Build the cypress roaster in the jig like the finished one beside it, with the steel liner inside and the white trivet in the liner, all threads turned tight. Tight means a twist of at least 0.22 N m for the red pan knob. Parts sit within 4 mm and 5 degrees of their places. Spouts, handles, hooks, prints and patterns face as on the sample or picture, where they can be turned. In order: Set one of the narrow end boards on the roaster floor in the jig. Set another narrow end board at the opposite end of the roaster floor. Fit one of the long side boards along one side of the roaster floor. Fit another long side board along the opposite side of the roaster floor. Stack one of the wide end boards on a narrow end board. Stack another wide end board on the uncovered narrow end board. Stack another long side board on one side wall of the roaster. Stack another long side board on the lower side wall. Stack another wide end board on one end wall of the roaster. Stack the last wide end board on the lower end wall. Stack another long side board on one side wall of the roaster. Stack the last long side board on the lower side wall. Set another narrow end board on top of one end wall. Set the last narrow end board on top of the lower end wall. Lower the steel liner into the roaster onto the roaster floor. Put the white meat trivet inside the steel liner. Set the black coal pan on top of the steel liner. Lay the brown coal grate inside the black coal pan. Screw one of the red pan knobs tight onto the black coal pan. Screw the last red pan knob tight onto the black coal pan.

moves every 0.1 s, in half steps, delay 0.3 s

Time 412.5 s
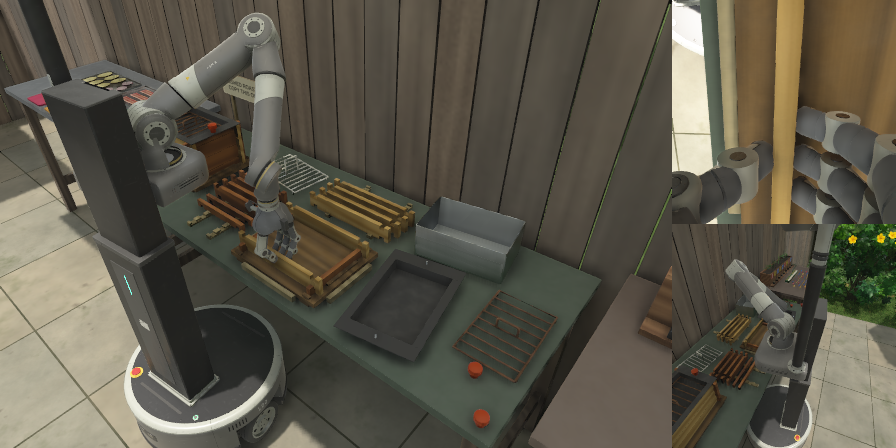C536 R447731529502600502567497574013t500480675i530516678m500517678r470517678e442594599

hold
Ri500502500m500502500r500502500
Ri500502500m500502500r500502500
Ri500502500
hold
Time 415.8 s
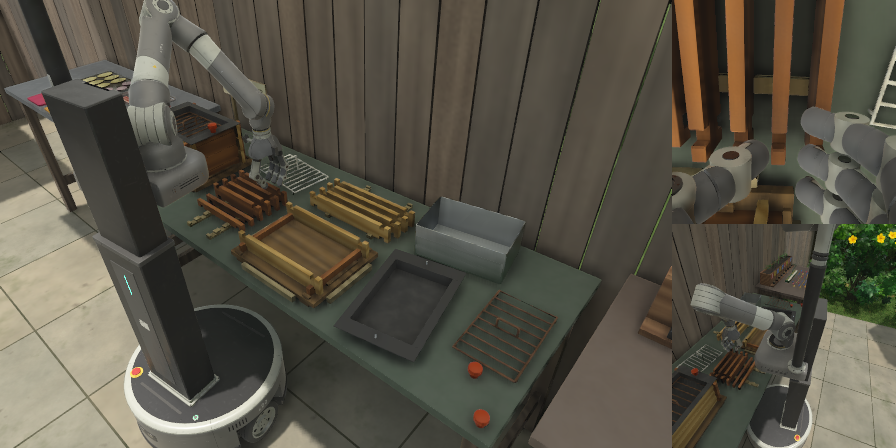C536 R428723626501600500567500574021t500476676i530521678m500521678r470521678e354589643

R481522539e481522507
R491516518
hold
hold
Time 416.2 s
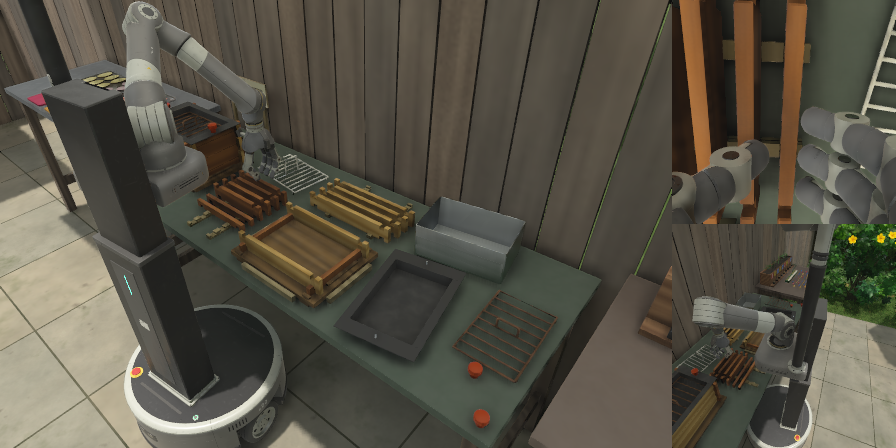C536 R420728642500600499567500574021t500476676i530521678m500521678r470521678e345595645

hold
R501514502
R501530502
R500534500
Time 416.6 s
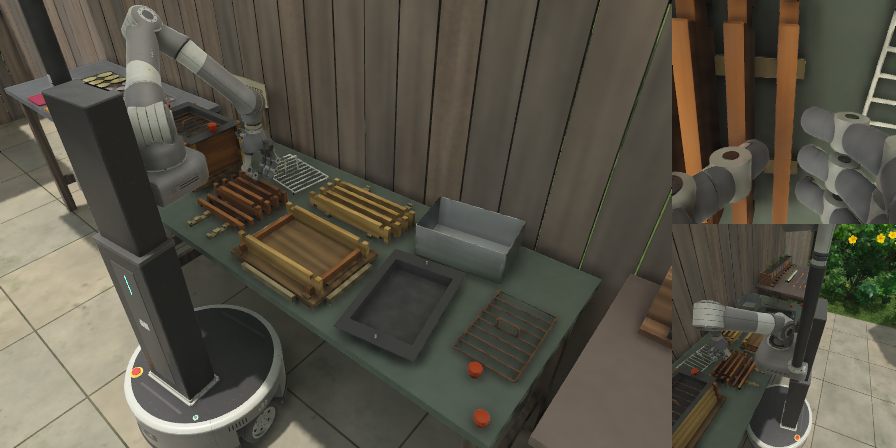C536 R420728643500600500567500574021t500476676i530521678m500521678r470521678e344595645

R499530498
R499518498500498500500
hold
hold
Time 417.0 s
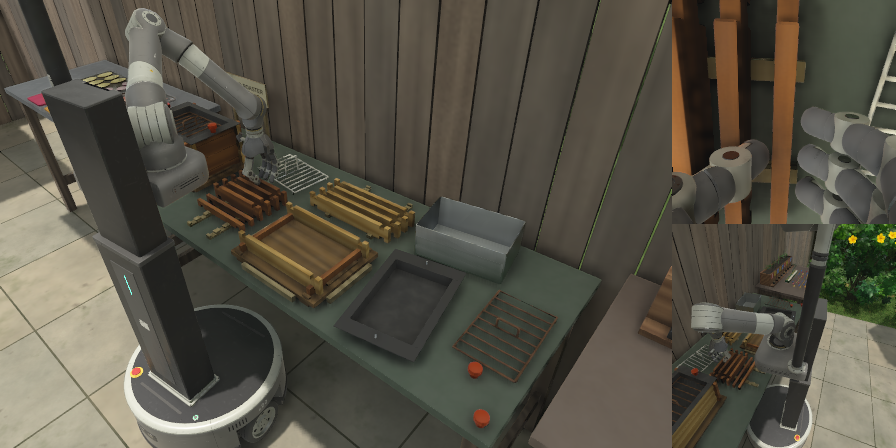C536 R420734643500600500567500574021t500476676i530521678m500521678r470521678e346600648

hold
Rt500506500i500495500m500495500r500495500
hold
Rt500506500i500495500m500495500r500495500
Rt500503500i500495500m500495500r500495500
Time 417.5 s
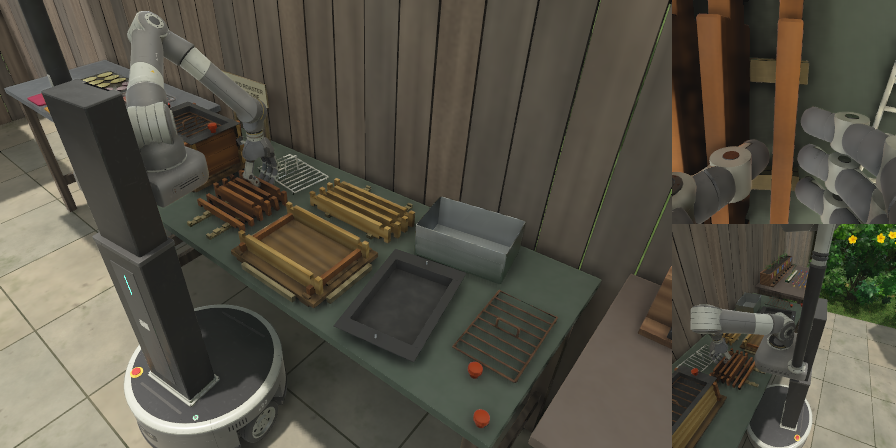C536 R420736643500600500567500575021t500477676i530521678m500521678r470521678e347600648

Rt500502499i500499500m500499500r500499500
Rt500512495i500495498m500495498r500495498
Rt500523489i500490495m500490495r500490495
Rt500529485i500486494m500485494r500485494
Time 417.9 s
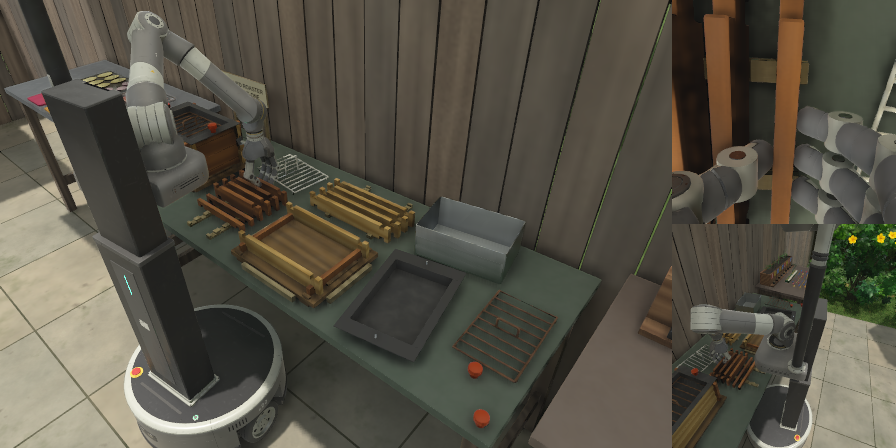C536 R420736643500600500567500575013t500480677i530516679m500516679r470516679e347600648

Ri500486494
Rm500485494r500485494
hold
hold
